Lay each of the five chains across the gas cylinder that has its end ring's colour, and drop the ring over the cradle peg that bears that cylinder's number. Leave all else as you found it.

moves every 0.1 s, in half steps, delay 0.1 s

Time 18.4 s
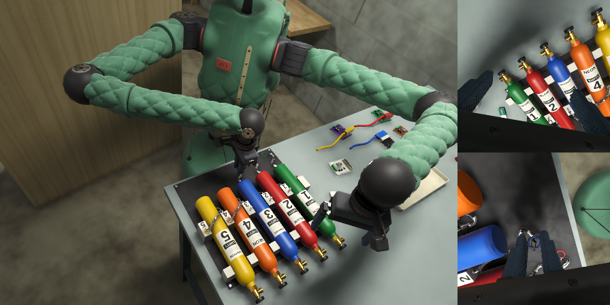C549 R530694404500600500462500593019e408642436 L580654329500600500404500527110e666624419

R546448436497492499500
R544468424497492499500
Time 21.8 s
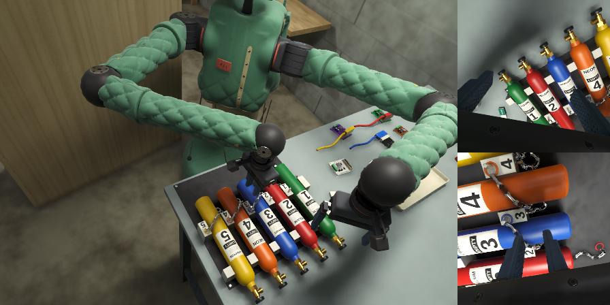C549 R537685380500600500446500584027e421638431 L580654329500600500404500527110e666624419

R505508603503490501500
R506510600503490501500e488512502
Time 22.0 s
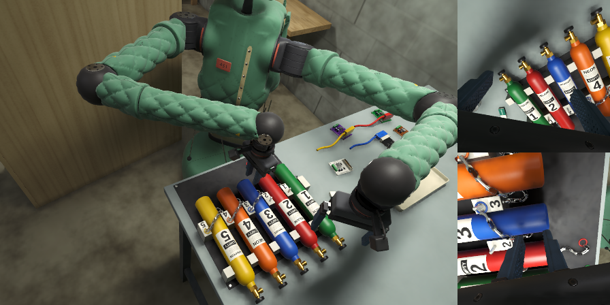C549 R538686391500600499443501582027e418638432 L580654329500600500404500527110e666624418

R506516596500490500500e493508503
R505520592500490500500
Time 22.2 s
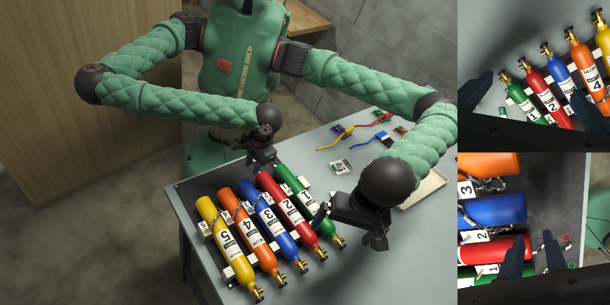C549 R538687402500600500440500580027e417638433 L580654329500600500404500527110e666624418

R503518571502492499500
R502512551
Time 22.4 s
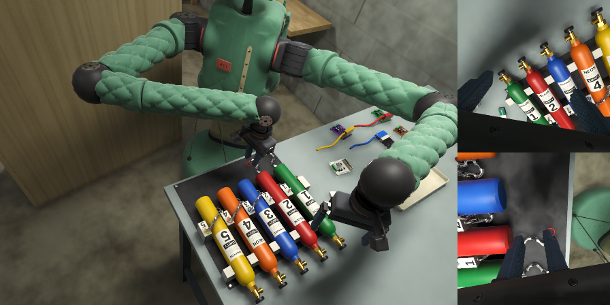C549 R539689411499600499437500578027e415639433 L580654329500600500404500527110e666624418

R501506525
R500500511
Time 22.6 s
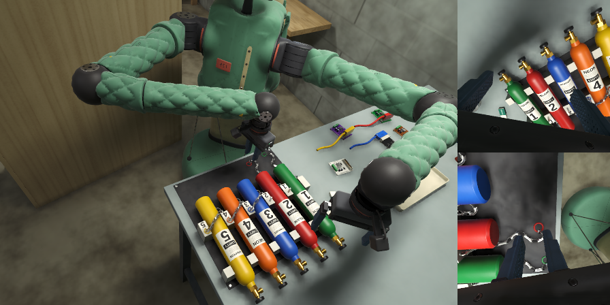C549 R539691417500600500436500577027e415640433 L580654329500600500404500527110e666624418

hold
hold
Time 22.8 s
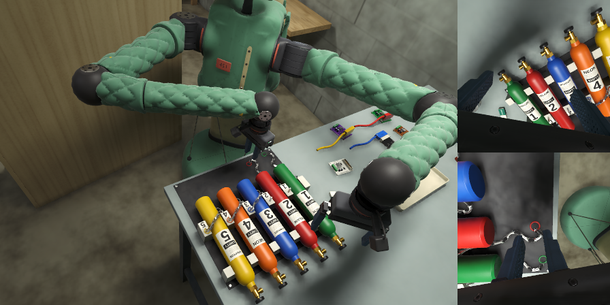C549 R539691418500600500436500577027e415640433 L580654329500600500404500527110e666624418

R499518503500496500500
R500538504500494500500
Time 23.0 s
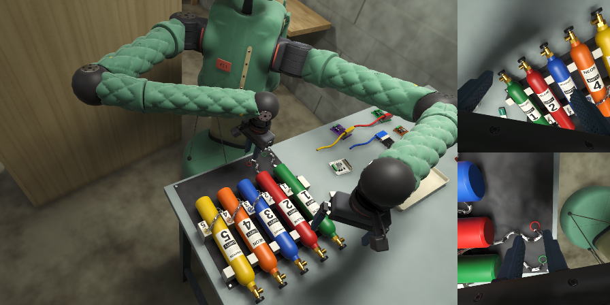C549 R539692418500600500435500576027e415640433 L580654329500600500404500527110e666624418

R500554504500492500500
R499554503500494500500
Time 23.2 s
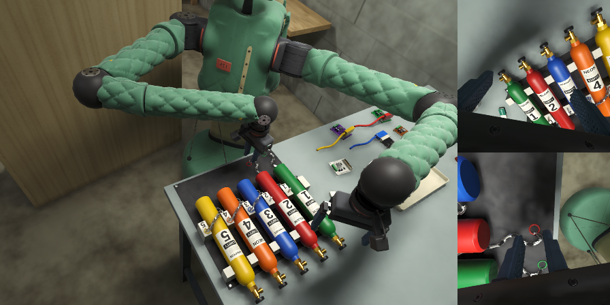C549 R539697418500600500433500575027e415643433 L580654329500600500404500527110e666624418

R499544503500496500500e503528497
R499530503
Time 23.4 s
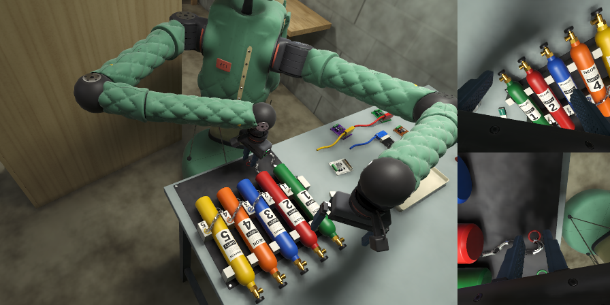C549 R539703418500600500432499573027e415647433 L580654329500600500404500527110e666624418

R500514504
hold
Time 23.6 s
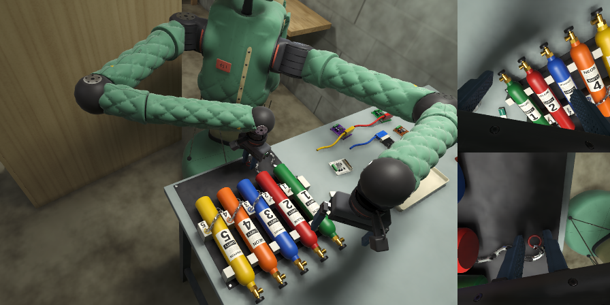C549 R539706418500600500431500573027e415648433 L580654329500600500404500527110e666624418

R499498503
R498498501500500500473
hold
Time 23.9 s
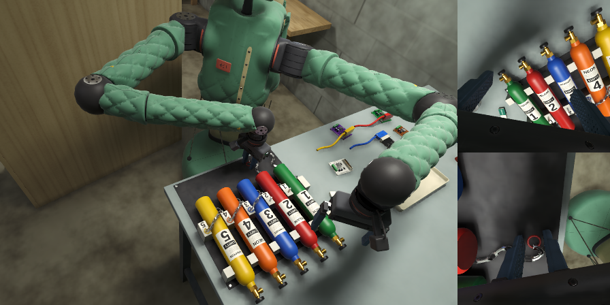C549 R539706418500600500431500573027e415648432 L580654329500600500404500527110e666624418

R499498503
hold
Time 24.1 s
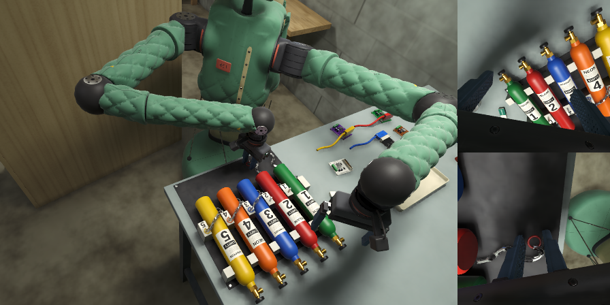C549 R539706418500600500431500573019e415648433 L580654329500600500404500527110e666624418

hold
hold
R506480498500502500500
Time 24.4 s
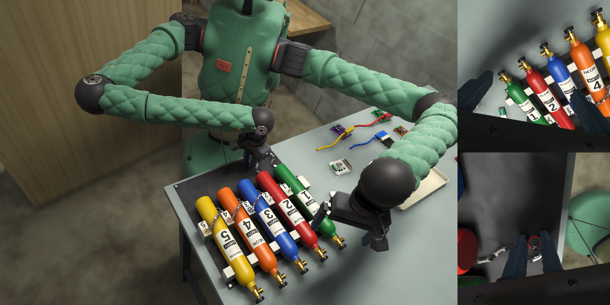C549 R539706418500600500431500573019e415648433 L580654329500600500404500527110e666624418

R512460493500504500500
R525436482500508500500
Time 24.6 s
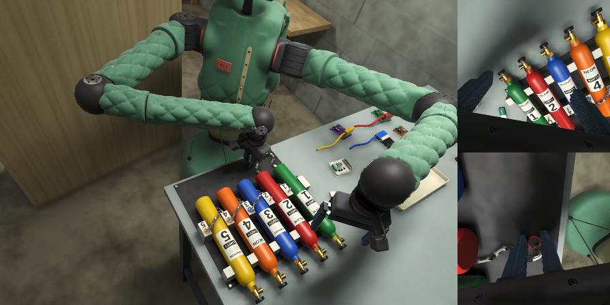C549 R540705418500600500432500573019e415648432 L580654329500600500404500527110e666624418

R536424471499510498500
R545424460499510498500
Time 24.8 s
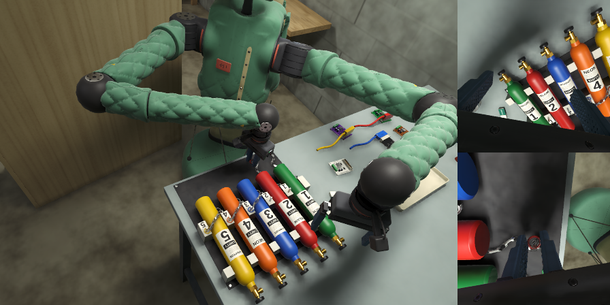C549 R542699416500600500434499575019e418645431 L580654329500600500404500527110e666624418

R551432447498510501500e561464481
R552448433498510501500
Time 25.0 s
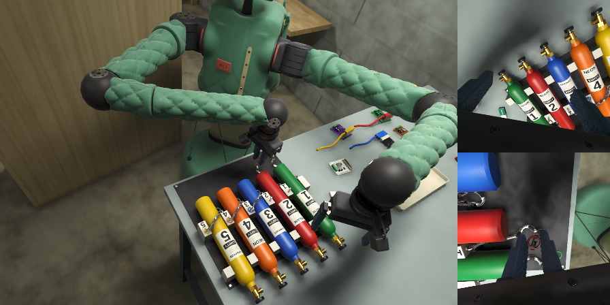C549 R547691412500600500437500577019e423641430 L580654329500600500404500527110e666624418

R548464422499512498500
R532486413499512498500
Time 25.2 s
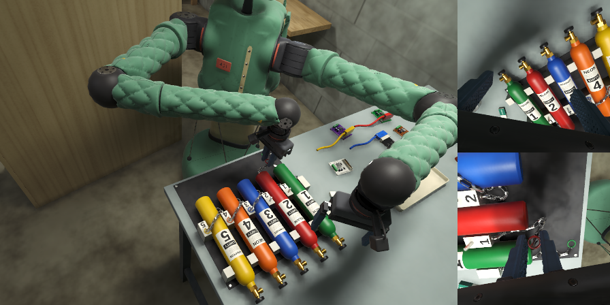C549 R553685405499600500440500580019e430636428 L580654329500600500404500527110e666624418

R512502408497510499500
R490514410497510499500e522516492
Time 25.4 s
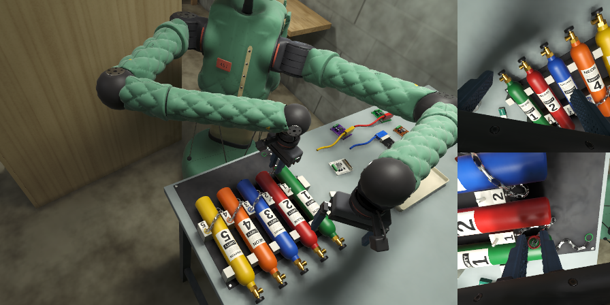C549 R557684395500600501443499582019e435636427 L580654329500600500404500527110e666624418

R473516416497510499500e509518495
R471512434498508501500e505518496
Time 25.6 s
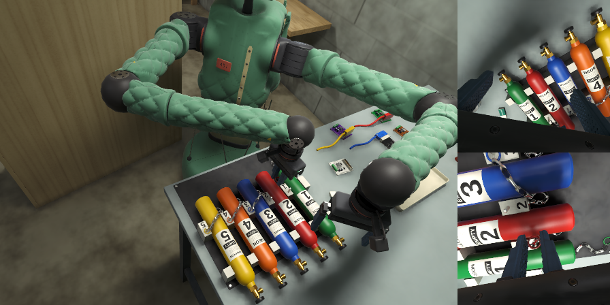C549 R557685385500600501446500584019e437637426 L580654329500600500404500527110e666624418

R477510457498506501500e507518495
R488506479e507512497
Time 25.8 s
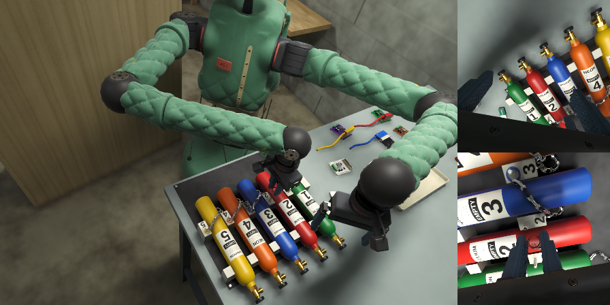C549 R554687378500600500449500586019e437638426 L580654329500600500404500527110e666623418

hold
hold
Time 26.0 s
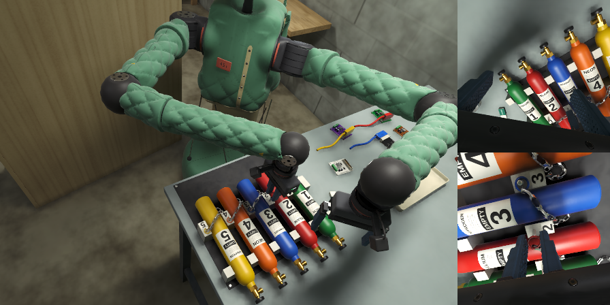C549 R552688375500600500450500587019e437639426 L580654329500600500404500527110e666623419

hold
hold
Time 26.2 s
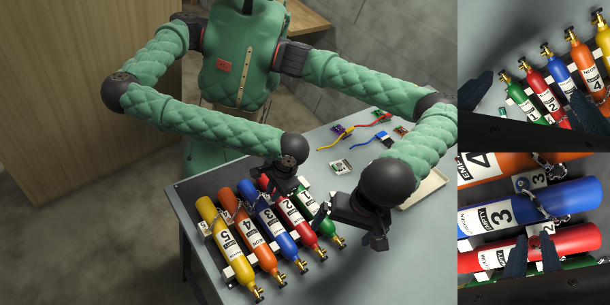C549 R552688375500600500450500587019e437639426 L580654329500600500404500527110e666624419

R496506501
R496516501
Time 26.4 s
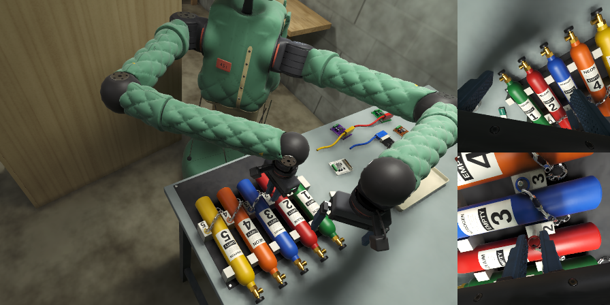C549 R552688375500600500450500587019e437639426 L580654329500600500404500527110e666624418

R499522503502500499500
R501522504
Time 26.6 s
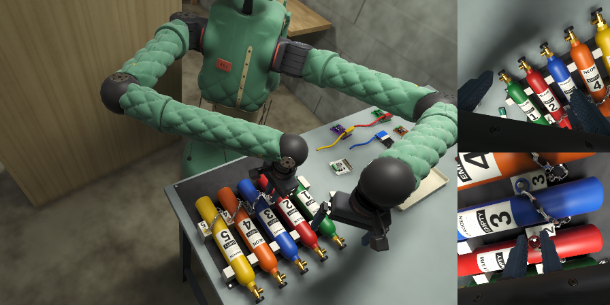C549 R552690374500600500450500587019e436640426 L580654329500600500404500527110e666624418

R501520504
R501516504498500501510
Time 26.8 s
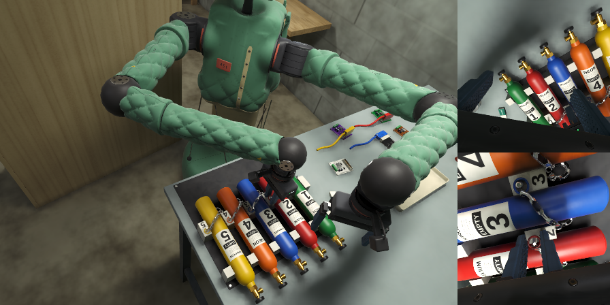C549 R552693375500600501450500587019e436642425 L580654329500600500404500527110e666624418

R501510504500500500508
hold
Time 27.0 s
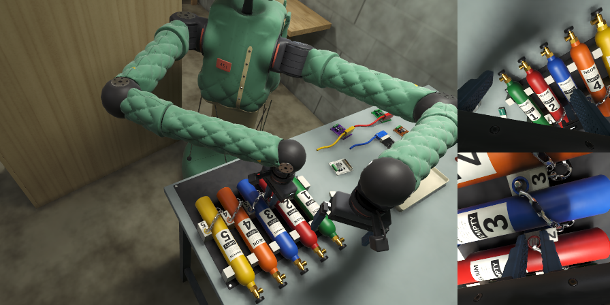C549 R552695375500600500450500587021e437643425 L580654329500600500404500527110e666624418

hold
hold
